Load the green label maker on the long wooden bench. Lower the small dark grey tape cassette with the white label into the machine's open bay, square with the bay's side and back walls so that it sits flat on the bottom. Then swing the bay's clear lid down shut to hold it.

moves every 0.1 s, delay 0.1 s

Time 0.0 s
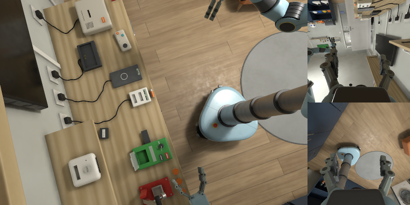C581 R569713399500600500543500590104e636682366 L532717208462507592408487463104e612660167

hold
L494497500498499497500
L484493500496498492500
L474489502493495486500
L465486506491492481496
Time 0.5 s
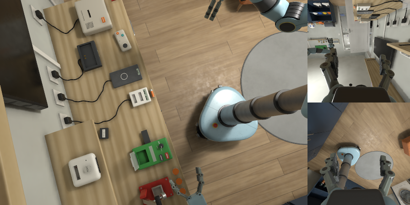C581 R569713399500600500543500590104e636682366 L527715208461514591408493462104e611657165

L462485512493489477500
L462484519496485477500
L466484526500480478500
L470485530505477478496
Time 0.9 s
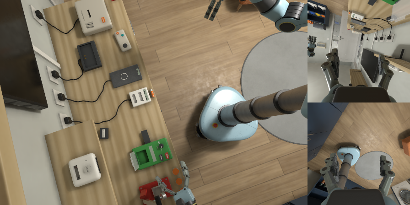C581 R569713399500600500543499590104e636682366 L511708214453535581418519445100e603643160

L473484531511474480500
R501499500 L474481530516471482500
L476480526520470484500
L476478522524470487497
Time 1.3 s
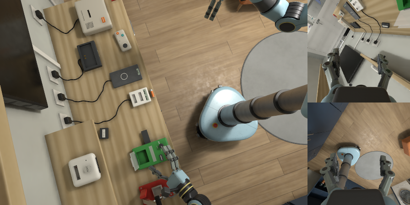C581 R569713399500600500543499590104e636682366 L500701227435538566455551426096e599639160

L480482517522476489500
L486487511517483493500
Re500500500 L489489506513487496500e503518508
L490490504512489497500
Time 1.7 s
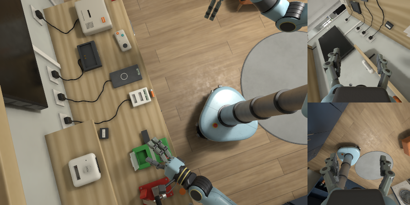C581 R569713399500600500543500590104e636681366 L492694233421532553487575435093e601649164

L489490504512489497500
L485486506516485494500
L480482507523479492497
L476480506529476491500
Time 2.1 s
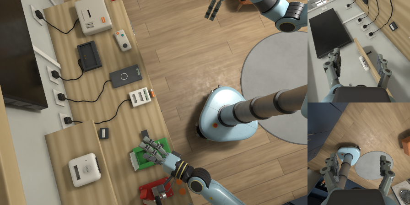C581 R569713399500600500543499590104e636682366 L486689235414528542505588453093e601656167

L474481505531476491495
L474483504531476490500
L474485503532476490500
L474486504532476489500
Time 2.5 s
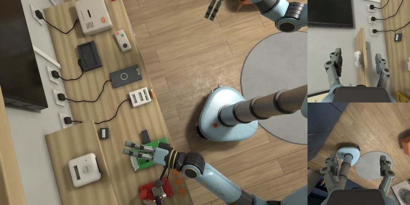C581 R569713399500600500543499590104e636682366 L475681237406527521528596502088e597670180

L473488504531477489497
L474489506531477488500
L475491507531477487500
L476491508530477485500
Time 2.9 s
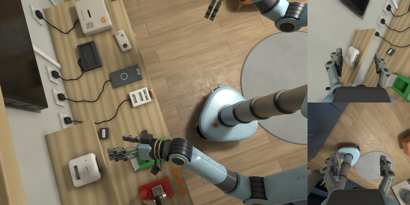C581 R569713399500600500543499590104e636682366 L463676239407538504533576555085e586677199

L478490510529477484500
L482488512528477483500
L486486514528477482500
L490483515525478482500
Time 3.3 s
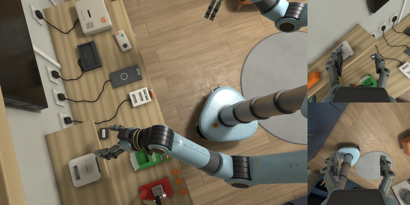C581 R569713399500600500543499590104e636682366 L454672243420560495521537591085e570672218

L495481516521479482500
L499482515517483485500
L502484512513488488500
L503489507507493493500
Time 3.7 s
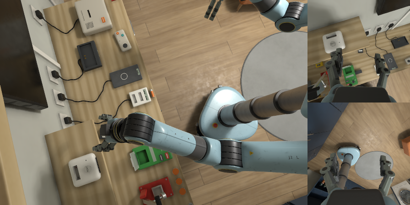C581 R569713399500600500543499590104e636682366 L452665249438579496499504600085e556659232

L502495503503497497500
hold
hold
hold
R500501500 L500500500
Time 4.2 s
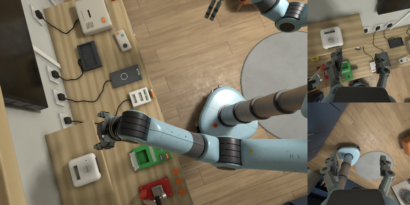C581 R569713399500600500543500590104e636682366 L453663250442582497494500600085e553655234

R500503500e500503500 L500502500e500503500
R501506500e500507500 L500506500e500507500
R501509500e500511500 L500510499e500511500
R500513500e500514500 L500513499e500514500
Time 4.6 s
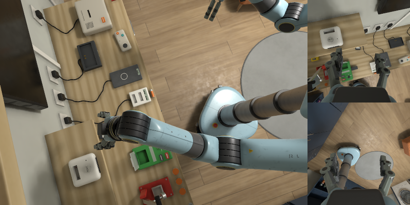C581 R569714399500600500543500590104e636683366 L453664250442582497494500600085e553656234

R500516500e500516500 L501516500e500517500
R500519500e500519500 L501518500e500519500
R501521500e501521500 L501521500e500522500
R501524499e501523499 L500524500e501523500
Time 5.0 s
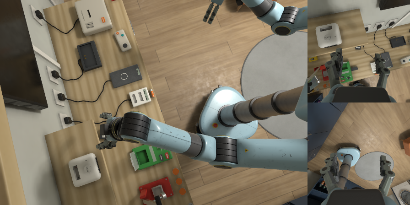C581 R569721399500600500543500590104e636690366 L453672250442582497494500600085e553663234

R500526499e501523499 L500526500e501524500
R500524500e501522500 L501524500e501523500
R501522500e501521500 L501522500e501522500
R501520500e501521500 L501520500e500521500
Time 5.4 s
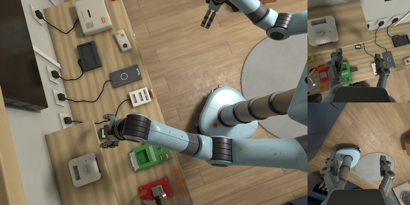C581 R569732399501600500543500590104e637700366 L453683250442582497494500600085e554673234

R501521500e500521500 L501520500e500521500
R500519500e500521500 L500519499e499520500
R500519500e500521500 L500519499e499521500
R500521500e500522500 L500521500e500522500
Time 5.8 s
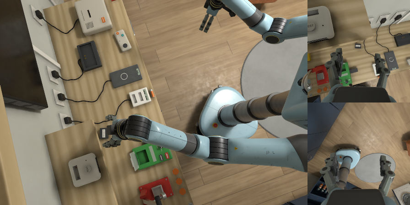C581 R569741399500600500543500590104e637709366 L453692250442582497494500600085e554682234

R500523500e500522500 L501522500e500523500
R500522500e500522500 L501521500e500522500
R501522500e500522500 L500521500e500522500
R501521499e500522500 L500520500e499521500
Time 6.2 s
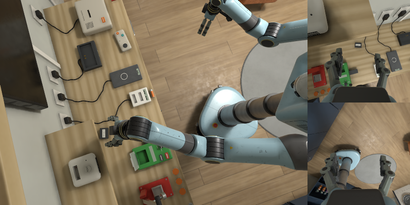C581 R569751399501600500543500590104e637719366 L453701250442582497494500600085e554692234

R501522499e500522500 L501519500e499521500
R501523500500500499500e500522500 L501521500e500522500
R501524500e500522500 L500521500e500522500
R501522499e500522500 L500520500e499522500
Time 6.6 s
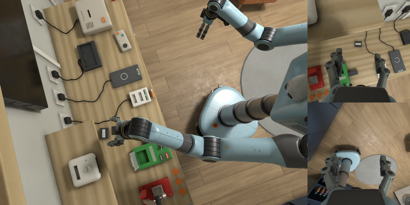C581 R570761399501600500543499590104e637728365 L453710250442582497494500600085e553701234

R501524499499500500500e501522500 L500521500e499522500
R502524500e501522501 L501521499e500522500
R502523500500500499500e500522500 L501520500e499522499
R501524499500500499500e500522499 L500521500e499522500
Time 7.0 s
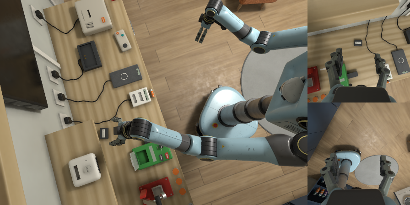C581 R570771399502600499543500590104e637738366 L453719250442582497494500600085e553711234

R501524499e500522500 L500521500e499522500
R501523500e500522500 L500520500e499522500
R502524500500500499500e500522500 L501520500e499522499
R502524499e500522500 L501520499e499522499
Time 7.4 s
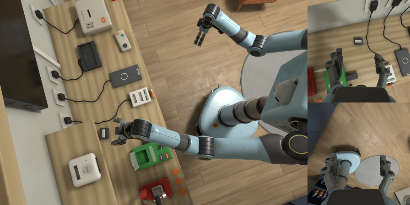C581 R570782399503600499543500590104e637747365 L452729250442582497494500600085e553720233

R502524499499500499500e500522500 L500520499e499522499
R502525499e500522500 L500520500e499522500
R502526499499500499500e500522500 L501520500e499522500
R502525499e500522500 L501520500e499522500
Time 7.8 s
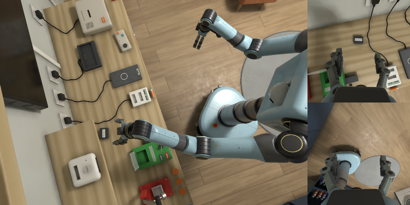C581 R571793399504600498543500590104e637757365 L452738250442582497494500600085e552730233

R502524499500500499500e500522500 L500520500e498522500
R502525499500500499500e500523500 L500520500e498522500
R502526499499500499500e500523500 L500519500e498522499
R502526499499500499500e500523500 L500520499e498522499
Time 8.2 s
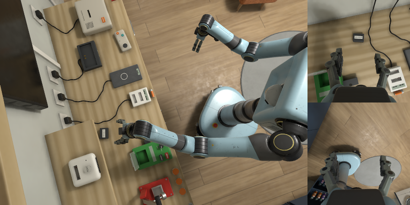C581 R572804398506600498543499590104e637767365 L453747250442582497494500600085e552740233

R503526499499500499500e500523500 L501520500e498522499
R503526499500500498500e500523499 L501520500e498523499
R503526499500500498500e500523499 L500519500e498522499
R502524498499500499500e500523500 L500517500e497521499
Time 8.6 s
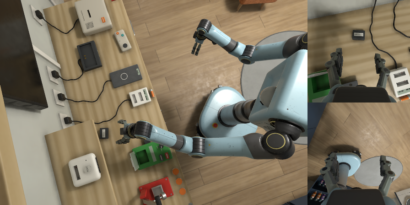C581 R573815398508600497543499590104e637777365 L453755250442582497494500600085e551749232

R502521499499500499500e500523501 L501514500e496520500
R502516500e499519501 L501511500e497517500
R502512499e500513500 L500508500e498511500
R501507499e500506500 L500504499e499506500
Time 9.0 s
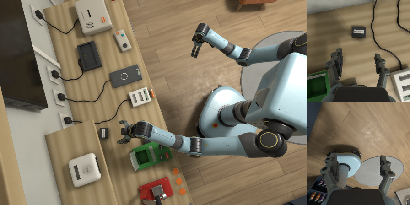C581 R573825397510599496543500590104e637786365 L453762251442582497494500600085e550758232

hold
hold
hold
hold
hold
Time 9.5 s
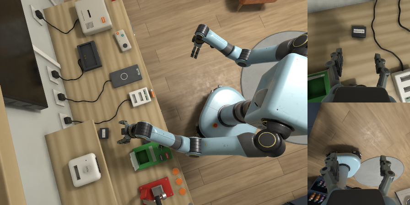C581 R574826397510599496543500590104e637788365 L453763250442582497494500600085e549759232

hold
hold
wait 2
L490501500
L479503499
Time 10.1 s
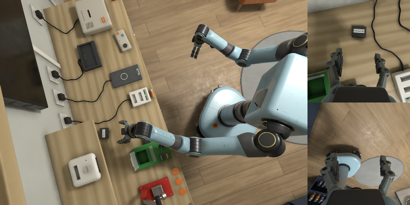C581 R574826397510599496543500590104e637788365 L452763250442582497494500600085e549759232

L469505498
L464506498500500500497
L464508498
L468510499500500500496
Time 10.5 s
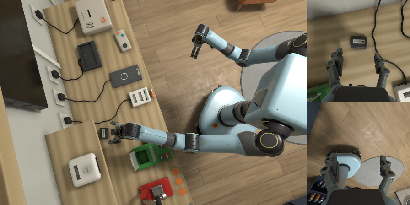C581 R574826397510599496543500590104e637788365 L438766249443582497495500600082e544751237

L474513499
L481515499
L486516499499500501500
L489514500499500501497
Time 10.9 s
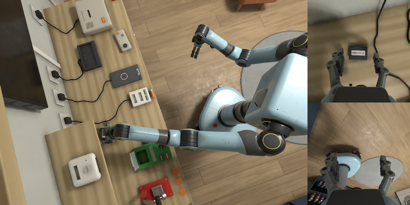C581 R574827397510599496543500590104e637788365 L428773249444583497494500600079e539738242

L493509500
L497504500
L499501500
hold
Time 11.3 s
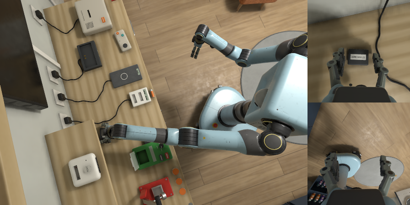C581 R574827397510599496543500590104e637788365 L425776249443582496494500600076e537731244

hold
L500500500500500500472
hold
L501499500
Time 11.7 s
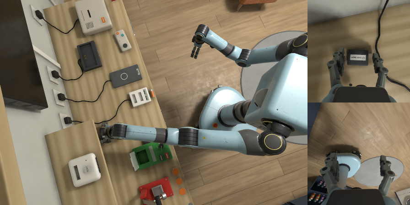C581 R574827397510599496543500590104e637788365 L425776249443582497494500600072e537730244

hold
hold
hold
hold
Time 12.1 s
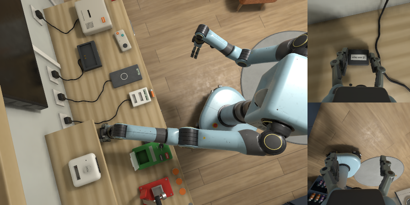C581 R574827397510599496543500590104e637788365 L425776249443582496494500600059e537731244

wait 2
L501490500
L502479499
L507467499
L512461499500499500500
L523465497500498500500
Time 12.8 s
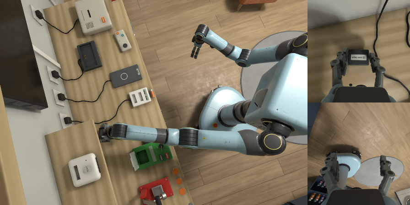C581 R574827397510599496543500590104e637788365 L426768249443582496494500600059e537733243

L535473495501497500500
L545486494500495500500
L551495493500495499500
L553499493500495499500
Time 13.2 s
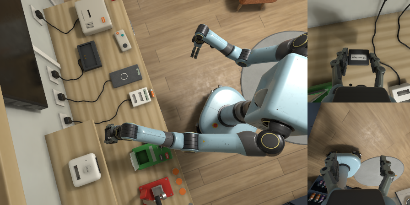C581 R574827397510599496543500590104e637788365 L440756247442581494490500599059e542747237

L553500492500494499500
L553501488500494499500
L551501483501494499500
L548501476501494499500
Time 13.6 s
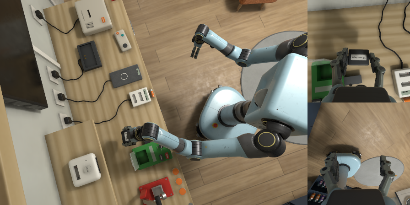C581 R574827397510599496543500590104e637788365 L463756244442581489482500598059e552761226

L545501470500494499500
L540502463500494500500
L535502459500494500500
L526501463500495499500
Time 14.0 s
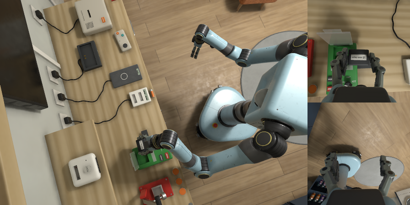C581 R574827397510599496543500590104e637788365 L482756232442580484473500596059e562762201

L517500472501496499500
L509500484
R500500500
hold
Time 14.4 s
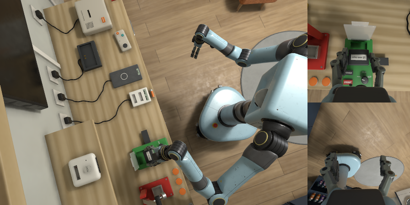C581 R574827397510599496543500590104e637788365 L490757220443580481467500595059e571744177

R500500500
L500500500
L495502499499501499500
L488505497
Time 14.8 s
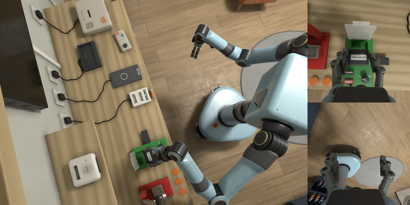C581 R574827397510599496543500590104e637788365 L491757220444581481467499595059e571743176

L482509495500501498500
L480511494500502498500
L484513496
L491514498499501500500
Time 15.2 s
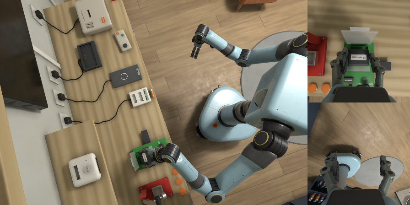C581 R574827397510599496543500590104e637788365 L484761218446582482470501595059e569750182

L497513499
L500510500
L501507500
L501504500
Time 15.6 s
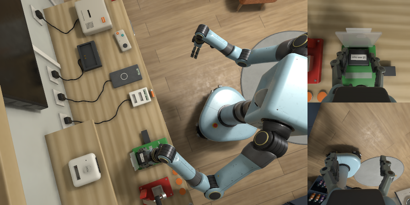C581 R574827397510599496543500590104e637788365 L481766217446582482471502596059e569753184

hold
L500500500500500500513
hold
hold
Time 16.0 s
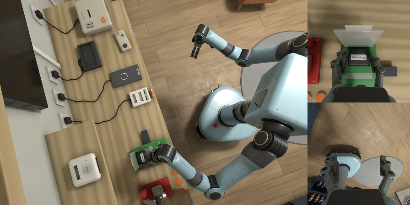C581 R574827397510599496543500590104e637788365 L481767217446582482471502596061e570753184

hold
hold
hold
L503490501500500500493
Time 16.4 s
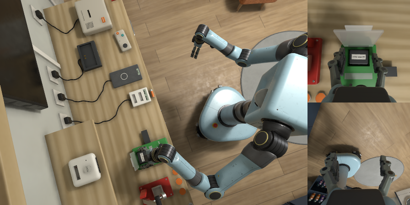C581 R574827397510599496543500590104e637788365 L481767217446582482471502596072e570753184

L504478502500499501469
L498464502499499504500
L489454502499498507460
L480453500498498509468
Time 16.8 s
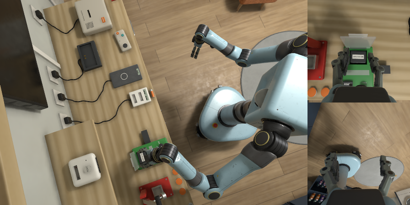C581 R574827397510599496543500590104e637788365 L481756218443580481470501595046e567751185

L474459497497498510476
L469473493497499509500
L466488490497499509500
L472505491498499507500
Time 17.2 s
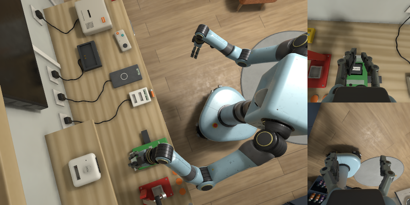C581 R574827397510599496543500590104e637788365 L469741216434572477467500594015e559751195

L483516494499500504500
L496519498499500501500
L507517502500500498500
L517510506502500495500
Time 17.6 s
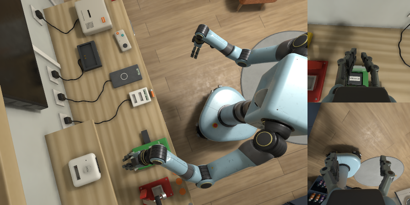C581 R574827397510599496543500590104e637788365 L463747214431569476467500594015e559754197

L525506508503500491500
L527507509504500489500
L527510510504500488500
L525515509504500488500
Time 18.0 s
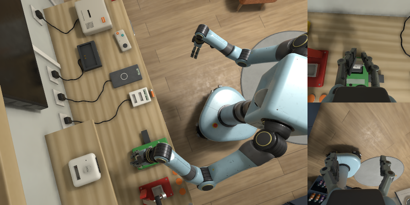C581 R574827397510599496543500590104e637788365 L473750217441578479467500594015e560753194

L522520507504500489500
L517523505504500489500
L512524504504500490500
L507523503504500491500
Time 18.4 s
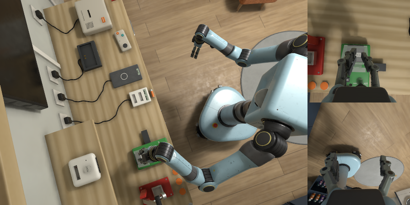C581 R574827397510599496543500590104e637788365 L482759220454587484467500594015e562754193

L504519501503500492500
L502514500
L501508500
L501503500
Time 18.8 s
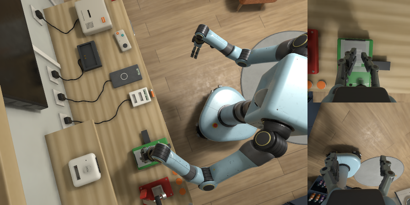C581 R574827397510599496543500590104e637788365 L483766221461591486467500594015e563756193

hold
L501502500500500499500
hold
hold
